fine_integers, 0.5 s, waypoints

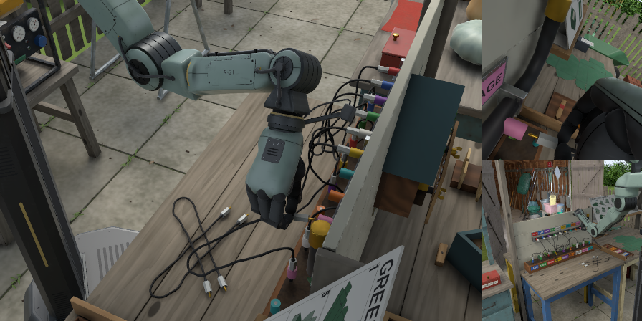R 422 -614 275, 14 -13 -98, -74 -67 -1, 0, tips 20 44 129, 25 63 131, 9 52 85, -14 49 76. Base. Camera 163 -1175 980, 21 70 -68, 96 -29 0
42185,-61409,27527,28035,-12425,2731,0,2014,4363,12904,2501,6255,13145,850,5232,8540,-1358,4906,7602,0,0,0

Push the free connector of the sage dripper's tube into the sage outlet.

42232,-61321,27617,28028,-12422,2734,0,2281,4827,12741,2616,5671,12783,844,5248,8505,-1357,4905,7613,-3,0,-1
